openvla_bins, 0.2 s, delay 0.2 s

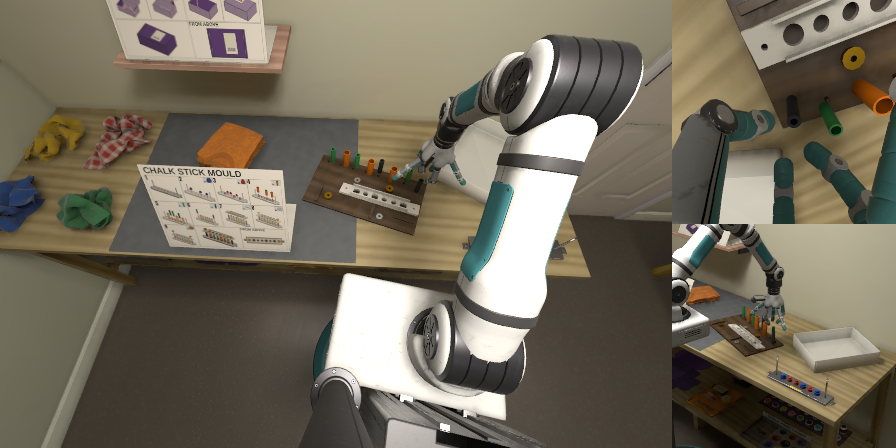R 308 -170 914, 0 44 90, 8 -90 44, 36, tips 0 -26 146, 113 -36 129, 15 21 146, -15 21 147, -108 -35 133. Base. Head 12 64. Camera 895, 0 -44 -90

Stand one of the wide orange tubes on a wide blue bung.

96 114 142 128 129 130 57 128 128 128 128 128 128 128 128 128 128 128 128 128 128 128 128 128 128 128 128
